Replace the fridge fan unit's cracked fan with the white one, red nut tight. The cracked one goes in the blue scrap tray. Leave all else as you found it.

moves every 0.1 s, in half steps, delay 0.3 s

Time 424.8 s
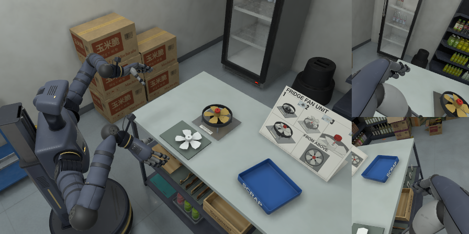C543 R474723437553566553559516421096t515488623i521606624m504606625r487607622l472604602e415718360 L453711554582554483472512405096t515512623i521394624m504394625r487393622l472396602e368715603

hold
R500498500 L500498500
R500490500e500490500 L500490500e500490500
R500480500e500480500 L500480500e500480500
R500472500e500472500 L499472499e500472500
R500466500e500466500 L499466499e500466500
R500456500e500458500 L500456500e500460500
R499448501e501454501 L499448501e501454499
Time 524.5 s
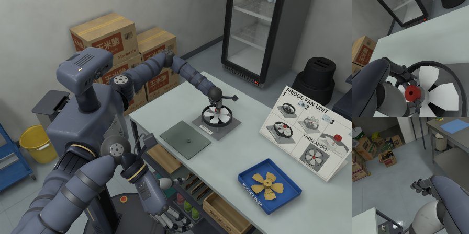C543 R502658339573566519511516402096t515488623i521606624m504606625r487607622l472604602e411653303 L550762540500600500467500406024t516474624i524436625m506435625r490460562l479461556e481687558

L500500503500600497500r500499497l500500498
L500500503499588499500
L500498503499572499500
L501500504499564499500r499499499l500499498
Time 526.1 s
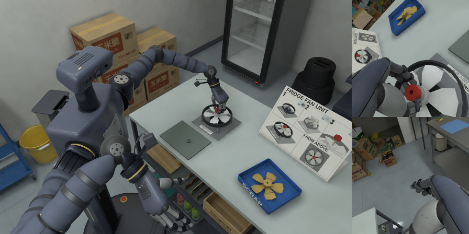C543 R502658339573566519511516402096t515488623i521606624m504606625r487607622l472604602e411653303 L549762540500600501461499592024t517473624i524434625m506435626r490458556l478458551e470686564

L503498500499608501500
L501498499500590503500t497489497i499508498m500509496
L501498499500550503500
hold
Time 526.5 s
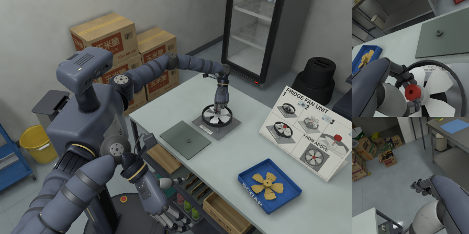C543 R502658339573566519511516402096t515488623i521606624m504606625r487607622l472604602e411653303 L549762540501600500539500592024t516473624i524434625m506434626r490457555l478458551e490690550

hold
hold
L501498499501490501500t500493498i499504499m500505498
L501498499500474500500t500499500i500501500m500501500
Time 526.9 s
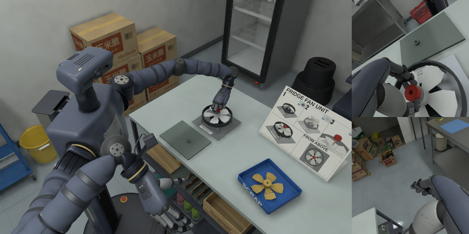C543 R502658339573566519511516402096t515488623i521606624m504606625r487607622l472604602e411653303 L549762540500600500559500581024t514473624i524435625m506434625r490457555l478458551e495691545

L501498499500440500500t501501500i500498500m500499500e457484545
L501498499500406500500t501502500i500497500m500498500
L500498500500390500500t500503500i500496500m500497500
L500496500497388500500t500506500i500494500m500494500r500501501l500501501
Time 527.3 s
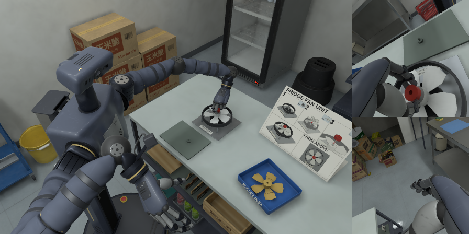C543 R502659339573566519511516402096t515488623i521606624m504606625r487607622l472604602e411653303 L549762540500600501540500592026t514474624i524434625m507433626r490457555l478458551e490690550

L500496500497390500500t500504500i499494500m500494499r500501502
L500498500499396499500i499496500m500496499r500501505l500501504
L500498497499410499500t501501500m500499500r500501504l501503505
L500498497497424500500r500501507l501501506
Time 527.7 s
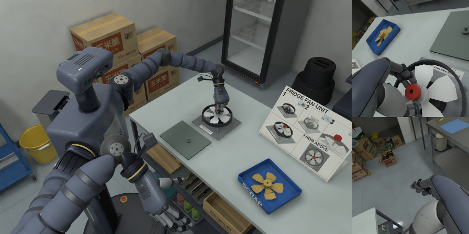C543 R502658340573566519511516402096t515488623i521606624m504606625r487607622l472604602e411653303 L549762540499600501462499593037t514479624i524428625m507427626r490458556l478459551e471687564

L500500500497434500500
L500500500499438499500r500501505l500499503
L499500499500442500500r500500502l500500502
L500498497500444500500
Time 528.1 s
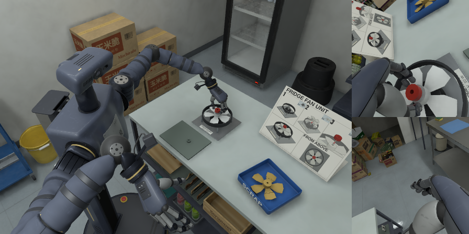C543 R502658339573566519511516402096t515488623i521606624m504606625r487607622l472604602e411653303 L550762540499600500417499556039t515480624i524426625m507426626r490459564l479461557e459685569

L500500500500442500500
L500500500500440500500
L501500501501434499500
L503498500501430499500
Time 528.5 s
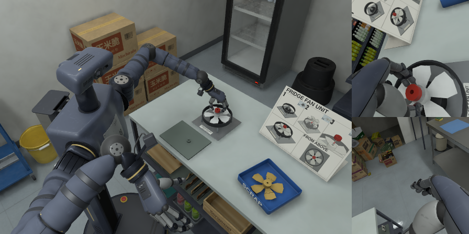C543 R502658339573566519511516402096t515488623i521606624m504606625r487607622l472604602e411653303 L549762540499600500401499517039t515480624i524426625m507426626r490460566l478461559e456684570

L503498500501424499500
L501500501500408500500e556502481
L501500499500394500500
L501500499500388500500e588502460
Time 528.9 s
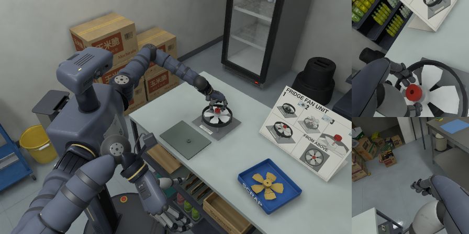C543 R502658339573566519511516402096t515488623i521606624m504606625r487607622l472604602e411653303 L549761540500600500404500473039t515480624i523426625m507426626r490460566l478461559e458685569

L500504500501388501500
L501498501501388501500
L499500499500388503500e582508442
L499500499500388503500
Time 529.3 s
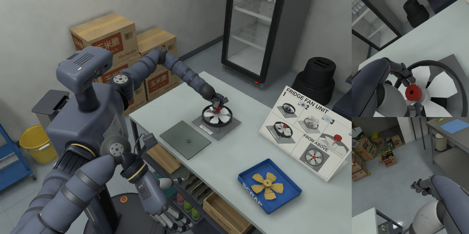C543 R502659339573566519511516402096t515488623i521606624m504606625r487607622l472604602e411653303 L550762540501600500459500409039t515480624i523426625m507426626r490460566l478461559e476686561

L499498499500402503500
L497500497500444503500
hold
hold
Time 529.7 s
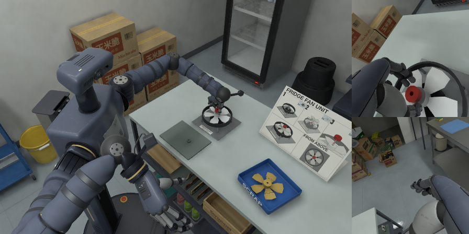C543 R502658339573566519511516402096t515488623i521606624m504606625r487607622l472604602e411653303 L550761540501600500536500407039t515480624i523426625m507426626r490460566l478461559e491688550

hold
L501500501t500496501i500505500m500506500
L501500501499502501500
Lt500496500i500505500m500506500
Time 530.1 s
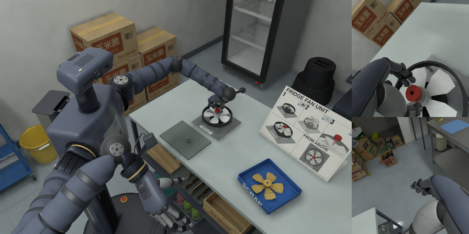C543 R502658339573566519511516402096t515488623i521606624m504606625r487607622l472604602e411653303 L549761540500600501543500410039t515480624i523426625m507426626r490460566l478461559e492689548

L500500500500504500500t500495500i500505500m500506500
L500500500500508500500t500495500i500505500m500506500
L500500500500512500500t499500500i500505500m500506500
L500500500500522500500t500501499i500505500m500501499
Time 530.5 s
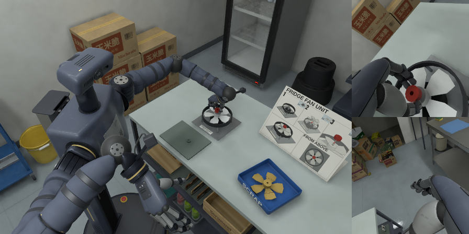C543 R502658339573566519511516402096t515488623i521606624m504606625r487607622l472604602e411653303 L550762540500600500541500409028t515476625i523432625m507433626r490460566l478461559e492689549

L500500500500538500500t500495499i500501500m500503499
L500500500499566499500t500488498i500503499m500505498r500500499l501500499
L500500500499592499500t500482496i499505498m499507497r500500497l501500497e448482544
L499500501500604500500t500482496i499506498m499508497
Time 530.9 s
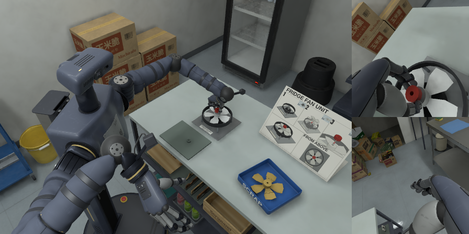C543 R502658339573566519511516402096t515488623i521606624m504606625r487607622l472604602e411653303 L550762540499600500525500403026t516476625i524436626m507435626r490460566l478461559e489688551

L499500501500606500500t500483496r500500497
L499500501500606500500i499506498r500500497l500500498
L500500503500606500500t499484496l500500498
L498500504499604499500r500500497l500499498
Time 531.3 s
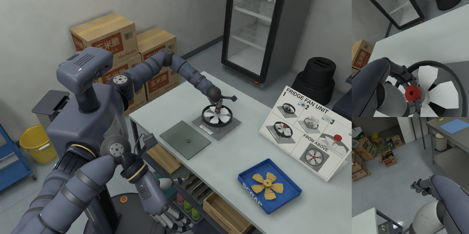C543 R502658339573566519511516402096t515488623i521606624m504606625r487607622l472604602e411653303 L550762540499600500454499411023t516474625i524436625m506435626r490460563l479461557e476685561

L498500504499600499500r500500497l501499498
L498500504499586499500
L498500504499570499500i499507498r500499498l500499498
L498500504500562500500
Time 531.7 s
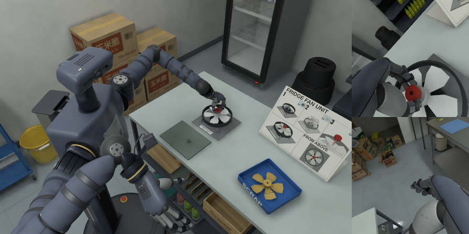C543 R502658339573566519511516402096t515488623i521606624m504606625r487607622l472604602e411653303 L550762539499600500405499469023t517473625i524435625m506435626r490460559l479460554e460685568

L500500506500560500500
L501500504499558499500t498485496m500509497r499499498l500499499
L500500506499556499500
L501500504499554501500
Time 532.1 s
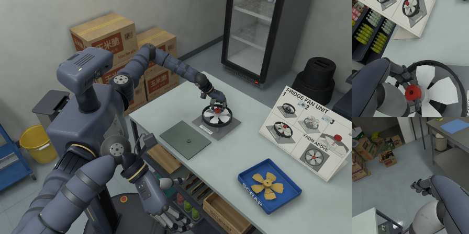C543 R502658339573566519511516402096t515488623i521606624m504606625r487607622l472604602e411653303 L549762539499600501402499519023t517473625i524435625m506435626r491459558l479459552e456684570

L501500504499558501500
L501500504499566501500
L501500504499570501500
L501500504499580501500e558502477
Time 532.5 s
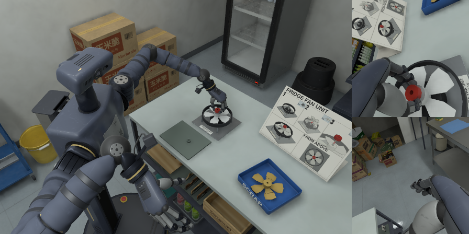C543 R502658339573566519511516402096t515488623i521606624m504606625r487607622l472604602e411653303 L549762539500600501418499557023t517473625i524435625m506435626r490458556l478458551e459685569

L501500504500594500500t497486496r500499500
L503500503500604500500
L501500501499608501500e599516437
L501500501499608501500
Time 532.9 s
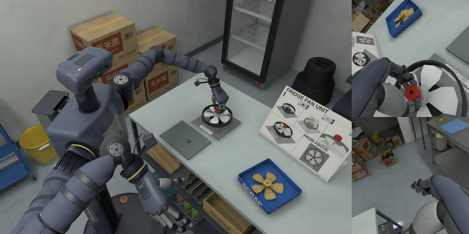C543 R502658339573566519511516402096t515488623i521606624m504606625r487607622l472604602e411653303 L549762540501600501465499594023t516473625i524435625m506434626r490458556l478458551e471686564

L501500501500606503500
L503500500500578503500
L501498499500536503500
hold
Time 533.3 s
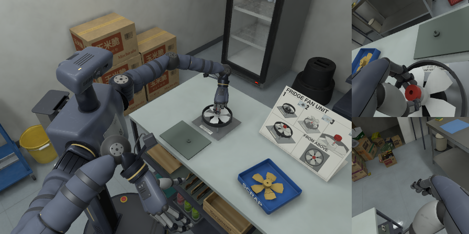C543 R502658339573566519511516402096t515488623i521606624m504606625r487607622l472604602e411653303 L549762540501600500543500590023t515472625i524435625m506434626r490458556l478458551e490690550

hold
Lt498487496
L500500500500490500500t499494498i499503499m500505498
L500500500500476500500t501500500i500499500m500499500
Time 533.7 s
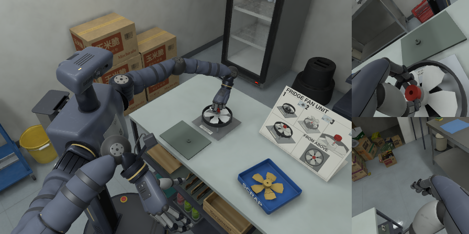C543 R502658340573566519511516402096t515488623i521606624m504606625r487607622l472604602e411653303 L549762540500600499557500582023t515473625i524435625m506434626r490458556l478458551e494691546

L500500500500442500500t500501500i500498500m500498500e458486543
L501500501500410500500t501502500i500497500m500497500
L500498503500394500500t500503500i500496500m500497500
L499498501500390500500t500507500i500493500m500493499r500501502l500501502
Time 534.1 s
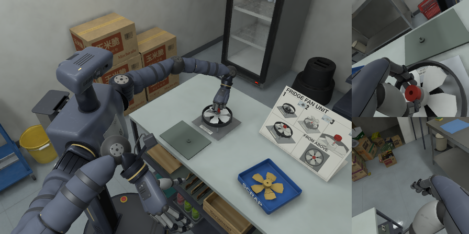C543 R502658339573566519511516402096t515488623i521606624m504606625r487607622l472604602e411653303 L550762540500600500538500593026t515474625i524434625m506433626r490458556l478458551e490690550

L497498500500392500500t500505500i500493500m500494499r500503503l500501503
L499498499499398499500i500497500m500497499r500502506l501502505
L500498500500412497500r500501504l500501503
L500500500500426497500r500500503l501502505
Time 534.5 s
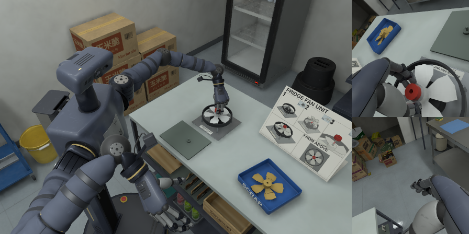C543 R502658340573566519511516402096t515488623i521606624m504606625r487607622l472604602e411653303 L549762540499600501461499592039t515480624i524426625m506426626r490459558l478459553e470686564

L501500499499436499500r500500502l501501503
L500500500499440499500r500500502
L499500499500440500500r500500502l500500501
L499498499500442500500r500500502
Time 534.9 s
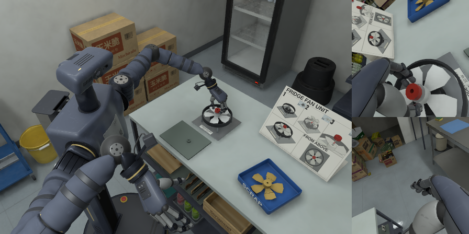C543 R502658339573566519511516402096t515488623i521606624m504606625r487607622l472604602e411653303 L549762540500600501417499556040t515480624i524426625m506426625r490460563l479461558e459684569

L500498500500442500500r500500502
L500500500500438500500
L501502499500434500500
L503500500500430500500
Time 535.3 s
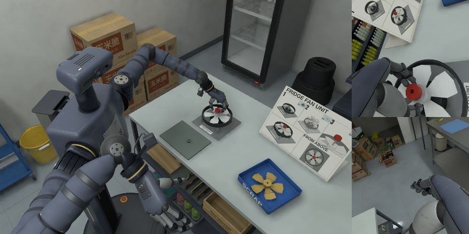C543 R502658339573566519511516402096t515488623i521606624m504606625r487607622l472604602e411653303 L549762540499600500401499516040t515480624i524426625m506426625r490460565l479461559e456684570

L501498501501422499500
Re500500500 L501500501501406499500e558500480
L501500499500394500500
L503496500500390500500
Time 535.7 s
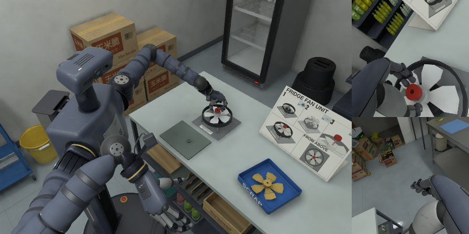C543 R502658339573566519511516402096t515488623i521606624m504606625r487607622l472604602e411653303 L549762540499600500407500464040t515480624i524426625m506426625r490460566l479461559e460685568

L500502500500390503500
L500502500500390503500e588506445
L499502499501390501500
L499500499501390501500
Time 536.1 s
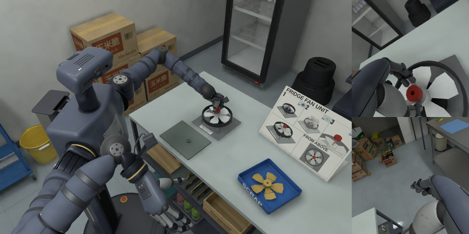C543 R502658339573566519511516402096t515488623i521606624m504606625r487607622l472604602e411653303 L550762540501600499460499408040t515480624i524426625m506426625r490460566l479461559e477686561

L497500497500410503500
L499500499498452504500
hold
hold
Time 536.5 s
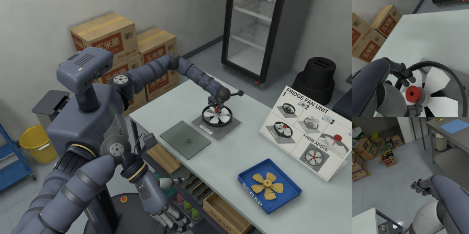C543 R502658339573566519511516402096t515488623i521606624m504606625r487607622l472604602e411653303 L550762540501600500534500406040t515480624i524426625m506426625r490460566l479461559e490688550

hold
L500500497501502499500t500495500i500505500m500505500
L501500499501504499500
L500500500500504500500t500495500i500505500m500505500
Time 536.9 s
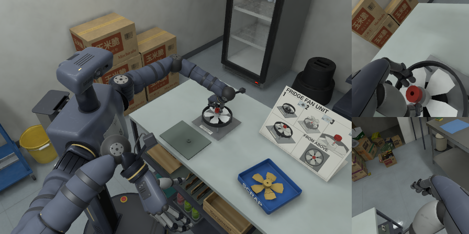C543 R502658339573566519511516402096t515488623i521606624m504606625r487607622l472604602e411653303 L549762540500600500540500408040t515480624i524426625m506426625r490460566l479461559e491689549

L500500500500506500500t500496500i500505500m500505500
L500500500500508500500t500496500i500505500m500505500
L499500501500512500500t500501500i500505500m500505500
L499500501500522500500m501500500
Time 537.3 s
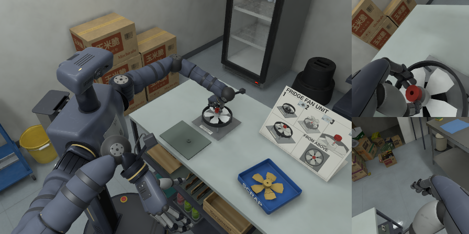C543 R502658339573566519511516402096t515488623i521606624m504606625r487607622l472604602e411653303 L550762540500600500537500407028t515475625i524432625m506432625r490460566l479461559e491689549

L500500500500536500500t500493498i499502499m500502499e481490518
L500500500500564500500t500486497i499504499m500503499r500500497l500499498
L500500500500590500500t500482496i499506498m500506498l501500497
L499500501499602499500t500484496m500506498r500500497l501499497
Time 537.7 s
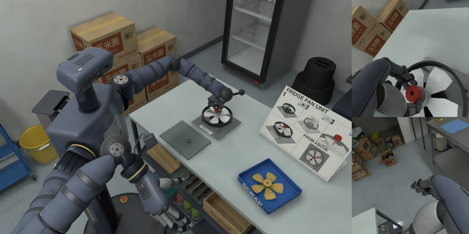C543 R502658339573566519511516402096t515488623i521606624m504606625r487607622l472604602e411653303 L550762540500600500525500403027t516477625i524435626m506434625r490460566l479461559e490688551

L497500503499604499500i499507498r500500497l501499498
L498500504500606500500m500507497r500500497l500500498
L500500503500606500500r500500497l500500498
L499500501499602499500t499485496r500500497l500500498
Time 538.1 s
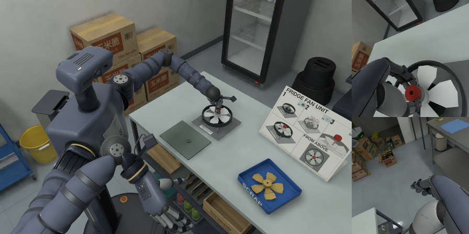C543 R502658339573566519511516402096t515488623i521606624m504606625r487607622l472604602e411653303 L550762539500600500452500412024t516473624i524435625m506434625r490460562l479460556e475686561

L497500503499596499500
L498500504499584499500r500499498l500499498
L500500503499570499500
L500500503500562500500
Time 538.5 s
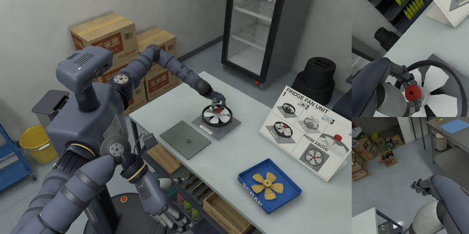C543 R502658339573566519511516402096t515488623i521606624m504606625r487607622l472604602e411652303 L549762539499600500405499470023t516473624i524435625m507434625r490460559l479460554e460684568

L498500504500558500500m499507498r500499499l500499498
L498500504499556499500
L501500504499556499500
L501500504500556500500t499486497r499499499
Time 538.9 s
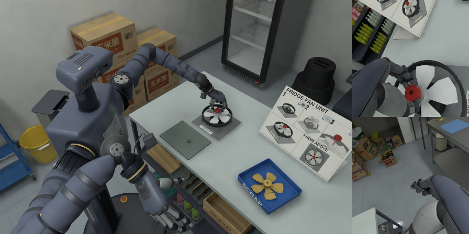C543 R502658339573566519511516402096t515488623i521606624m504606625r487607622l472604602e411652303 L549762539499600500402499518023t516473624i524435625m507434625r490459558l478459552e456684570

L501500504500560500500
L501500504499566501500
L503500503499570501500
L503500503499580501500e558506477
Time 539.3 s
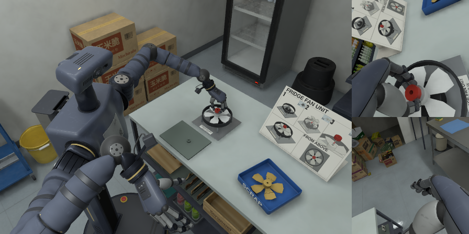C543 R502658339573566519511516402096t515488623i521606624m504606625r487607622l472604602e411652303 L549762540500600501418500557023t516473624i524435625m506434625r490458556l478458551e459684569

L501500501500592500500
L501500501500602500500e591508452
L501500501499606501500
L503500500499606501500
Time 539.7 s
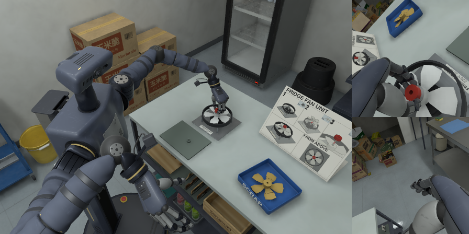C543 R502658339573566519511516402096t515488623i521606624m504606625r487607622l472604602e411653303 L549762540500600501464499593023t516472625i524435626m506434625r490458556l478458551e471686564

L501500499499604501500
L501500499500578503500
L501500499500538503500
hold
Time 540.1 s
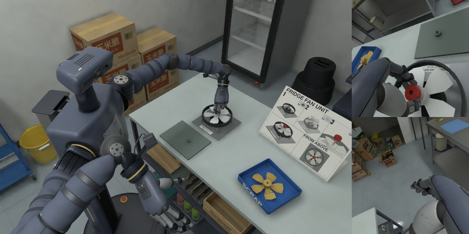C543 R502658339573566519511516402096t515488623i521606624m504606625r487607622l472604602e411653303 L549762540501600500540500592023t515472625i524435625m506434625r490458556l478458551e490690550

hold
L499500499500498500500t499487496r500499499
L499500499500490500500t499494498i500503499m500504498r500499500
L499500499500476500500t501500500i500499500m500499500r500501500
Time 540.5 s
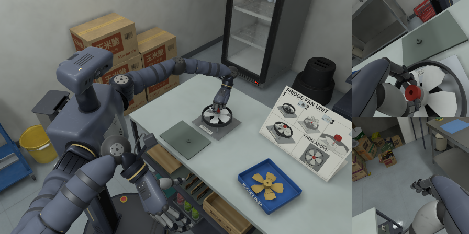C543 R502658339573566519511516402096t515488623i521606624m504606625r487607622l472604602e411653303 L549762540500600500555500584023t515473625i524435625m506434625r490458556l478458551e494691546

L500500500500442500500t501501500i500498500m500498500r500501500e455486543
L500500500500410500500t501502500i500496500m500497500
L499498501500396500500t501503500i500496500m500496500
L500498503500392500500t500506500i500493500m500493500r500501502l500501502
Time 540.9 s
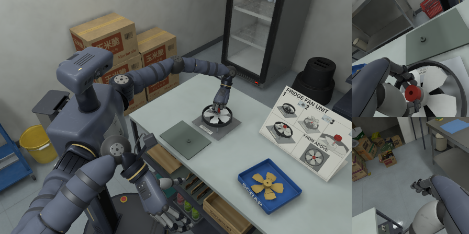C543 R502658339573566519511516402096t515488623i521606624m504606625r487607622l472604602e411653303 L549762540500600500543500590026t515475625i524435625m506433625r490458556l478458551e492690548

L499498501499394499500m500495500r500501506l500501503
L500498500499398499500r500501505l501502506
L500496500499412499500t500501500l501501503
L500498500500428497500r500500502
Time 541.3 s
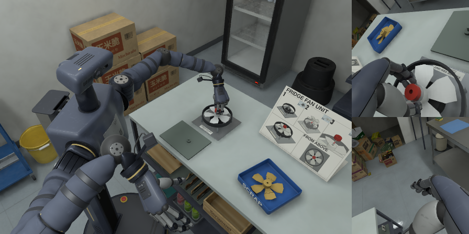C543 R502658340573566519511516402096t515488623i521606624m504606625r487607622l472604602e411653303 L549762540499600501459499591038t515480625i524427625m506426625r490459558l478459552e470686564

L500500500500436497500r500500502l500500502
L500500497499440499500r500500502
L499500499500442500500r500500502
L500498500500442500500r500500502l500500502
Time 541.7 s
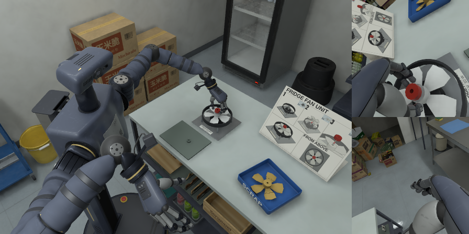C543 R502658339573566519511516402096t515488623i521606624m504606625r487607622l472604602e411653303 L549762540500600500416500554040t515481625i524426625m506426625r490460562l478460556e459684569

L500498500500442500500r500500502
L500500500500440500500r500500502
L501500501500436500500
L503500500500432500500l501501501
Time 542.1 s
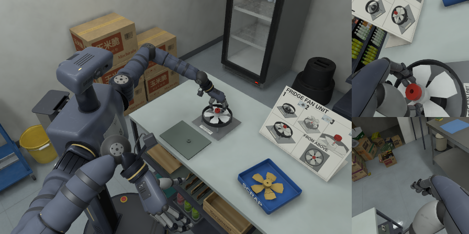C543 R502658339573566519511516402096t515488623i521606624m504606625r487607622l472604602e411653303 L549762540499600500401499515040t515481625i524426625m506426625r490460565l478460558e456684570

L503500500501422499500
Re500500500 L501500499501406499500e559500479
L501500499500396500500
L503496500500392500500
